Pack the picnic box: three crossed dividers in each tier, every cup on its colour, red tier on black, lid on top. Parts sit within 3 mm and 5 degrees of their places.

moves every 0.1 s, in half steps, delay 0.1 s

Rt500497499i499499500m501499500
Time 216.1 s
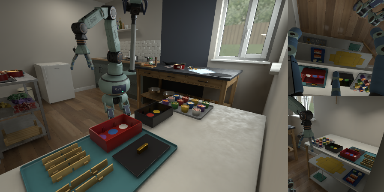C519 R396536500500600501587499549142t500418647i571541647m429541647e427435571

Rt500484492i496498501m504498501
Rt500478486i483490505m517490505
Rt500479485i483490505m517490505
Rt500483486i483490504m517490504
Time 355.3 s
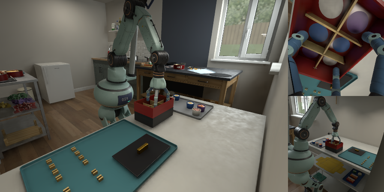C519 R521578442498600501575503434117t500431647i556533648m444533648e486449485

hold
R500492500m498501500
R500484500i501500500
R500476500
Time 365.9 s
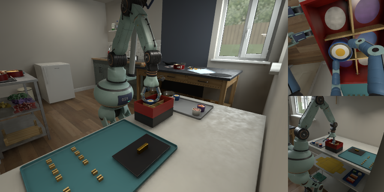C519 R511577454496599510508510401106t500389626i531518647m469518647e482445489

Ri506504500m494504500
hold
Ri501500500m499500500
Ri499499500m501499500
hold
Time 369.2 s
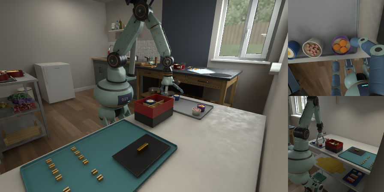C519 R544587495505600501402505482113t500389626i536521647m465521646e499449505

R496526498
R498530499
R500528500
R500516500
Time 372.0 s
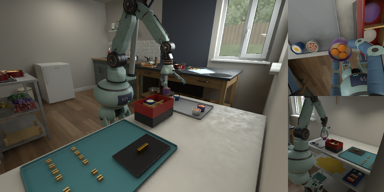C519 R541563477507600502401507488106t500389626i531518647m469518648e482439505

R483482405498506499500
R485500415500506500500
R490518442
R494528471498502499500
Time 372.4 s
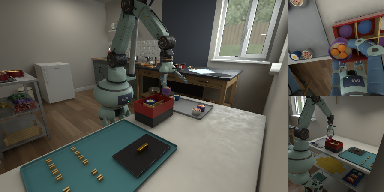C519 R538559456508600502401508492106t500389626i531518647m469518648e482441499

R498520490
hold
R500500500
hold
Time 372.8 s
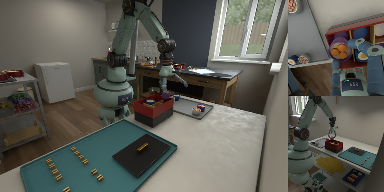C519 R537563452509600501401509493106t500389626i531518647m469518648e483443496

R500502500
R500510500504500502500
R501518498506500501500
R501526498
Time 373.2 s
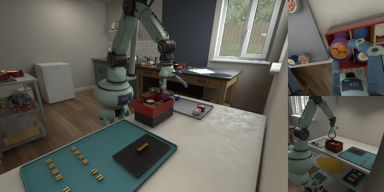C519 R537564452508600503401508493106t500389626i531518647m469518648e484444495

R500530500503500499500
R499534502
R500532500
R500528500
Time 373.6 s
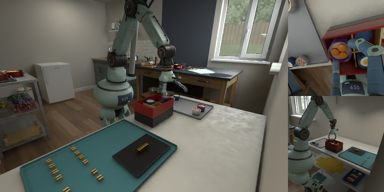C519 R537571452508600504401509493106t500389626i531518647m469518648e487447492

R500526500
R500522500
R500516500
R500508500
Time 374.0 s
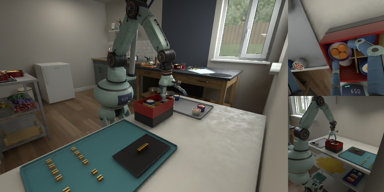C519 R537577452508600504401509493106t500389626i531518647m469518648e490449489

hold
hold
Ri505503500m494503500
Ri506504500
Ri506504500m494504500
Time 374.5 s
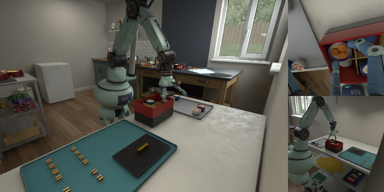C519 R537577452508600504401509493107t500389626i531518647m468518648e490449489

Ri504502500m497502500
Ri501500500m500500499
Ri499499500
hold
Rm501500500
Ri500500499
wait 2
R500482500
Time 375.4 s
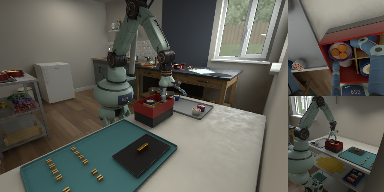C519 R537577452509600504401509493113t500389626i536521647m464521647e490449489

R502464501500496500500
R516456503500484500500
R534458503500472500500
R553472506499460502500
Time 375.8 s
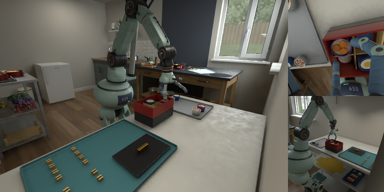C519 R539571453508600505401509488113t500389626i536521646m464521647e488447491

R564492506499452502500
R565504507497450501500
R561510507498450499500
R556512507498450499500
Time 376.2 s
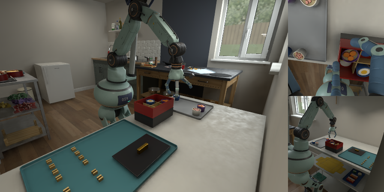C519 R551567454505600506411507455113t500389626i536521646m464521647e494451491

R557514505498448499500
R555518506498448499500
R555520506498448499500
R553522506498450499500
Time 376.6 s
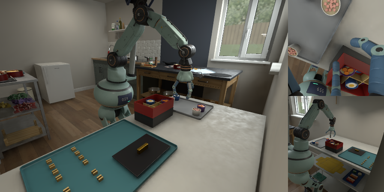C519 R564571456503600507435507424113t500389626i536521646m464521647e502458490

R553524506498450499500
R553528506498450499500
R553532506498452499500
R548536506498458499500
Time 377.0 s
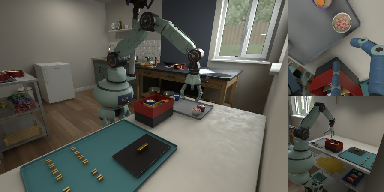C519 R575576457501600506469506405113t500389626i536521646m464521647e511467489

R540540504499464497500
R525538503499474497500
R513534502500482500500
R504520500500490500500
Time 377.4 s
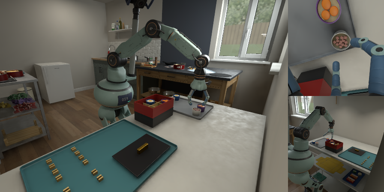C519 R584584458500600506496506400113t500389626i536521646m464521647e518476488

hold
R500498500
hold
R502502501
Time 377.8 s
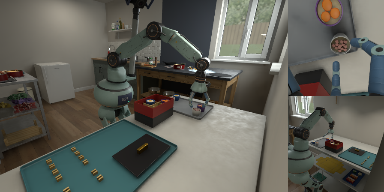C519 R585587458499600506501506400113t500389626i536521646m464521647e519478488

R504512502500502500500
R505524504
R503530504
R502528501
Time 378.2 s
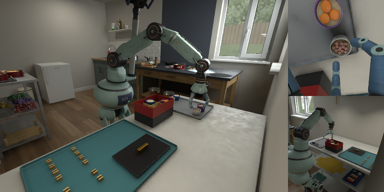C519 R585589459499600506500506400113t500389626i536521646m464521647e520480487

R500516500
hold
hold
hold
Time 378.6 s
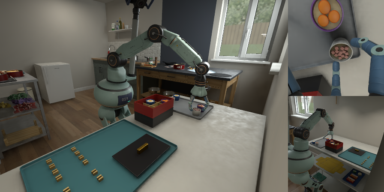C519 R585593459499600506500506400113t500389626i536521646m464521647e521482487

R500502500i495497500m506496500
hold
Ri495497500
Ri495497500m505497499
Ri494497500m507497499
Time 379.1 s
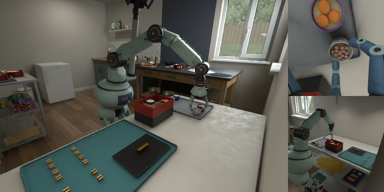C519 R585593459499600506500506400108t500389626i533519647m468518647e521482487

Ri494498500m509498499
Ri493499500m510499498
Ri491499499m510500498
R500500500i489500498m510501498
hold
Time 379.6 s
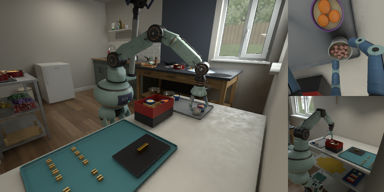C519 R585593459499600506500506400106t500389626i533517648m470517647e521482487

hold
R500482500
R498458499
R493436501
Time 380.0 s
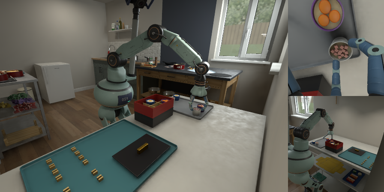C519 R585592459499600506500506400106t500389626i532518648m470518647e521481487

R483424503
R460420505500498500500
R437428507502496501500
R421436508
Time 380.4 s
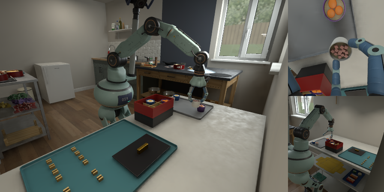C519 R581577459500600506500506400106t500389626i532518648m470518647e514469490

R412446511502496501500
R407454513504496502500
R405460512504496502500
R404468511504496502500
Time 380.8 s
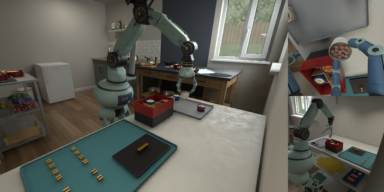C519 R562564461500600507503507400106t500389626i532518648m470518647e500453494

R399474511504496502500
R398480513
R400488514502496501500
R408500511
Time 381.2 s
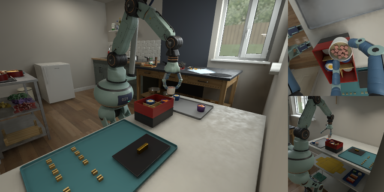C519 R540558464500600509506509401106t500389626i532518648m470518647e485442499

R422510509501498503500
R446520505
R472524502501498503500
R488518501
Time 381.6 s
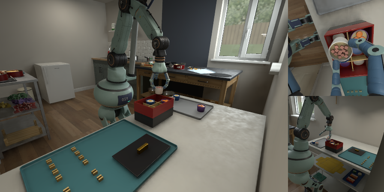C519 R523560466500600509508509401106t500389626i532518648m470518647e477438502

R496506500
hold
R500500500
hold
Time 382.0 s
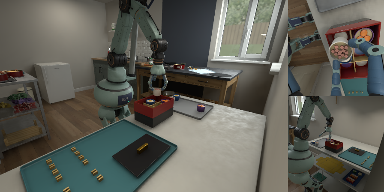C519 R521562466499600510508510401106t500389626i532518648m470518647e477438502

R500510500
R500520500500502500500
R500528500
R500532500
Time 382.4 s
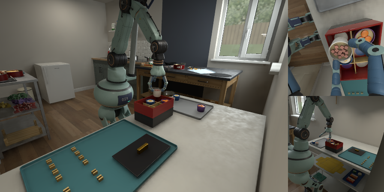C519 R522564466499600510508510401106t500389626i532518648m470518647e478439501

R499534502
R499534502
R500530500
R500526500
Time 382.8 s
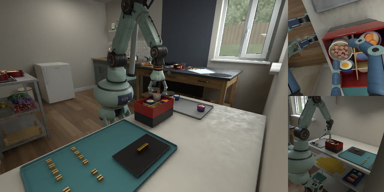C519 R522572466499599510507510401106t500389626i532518648m470518647e482442497

R500520500
R500516500
R500510500
hold
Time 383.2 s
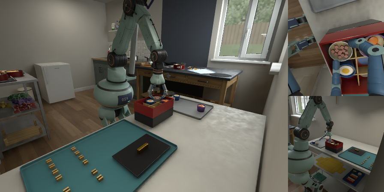C519 R522577466499599510507510401106t500389626i532518648m470518647e485444495

hold
Ri506503500m494503500
hold
Ri506504500m494504500
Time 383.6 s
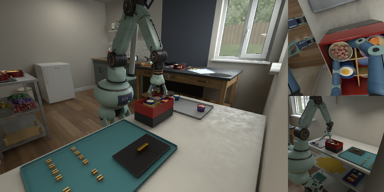C519 R522577466499600510507510401109t500389626i534519648m467519647e485444494

Ri503502500m496502500
Ri500500499m499500500
Ri498499500
Ri498499500m501499500
Ri499499500
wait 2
R500480500
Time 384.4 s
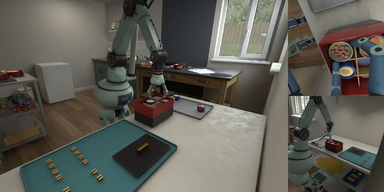C519 R522577466499600510507510401114t500389626i536521647m464521647e485444494

R504462500500498500500
R524454501500488500500
R550458502500474500500
R578476504500462500500
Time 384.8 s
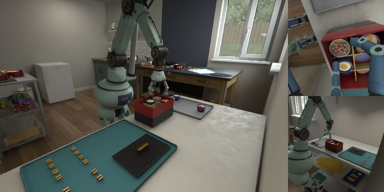C519 R524570466498600510511510401114t500389626i536520647m464521647e482442498

R595492506498452499500
R597504507498448499500
R590508506498448499500
R586512506499448497500
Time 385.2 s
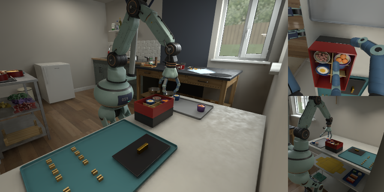C519 R543567467495600508544509411114t500389626i536520647m464521647e491446497

R582514504499448497500
R582516504499448497500
R581518503499448497500
R581522503499448497500
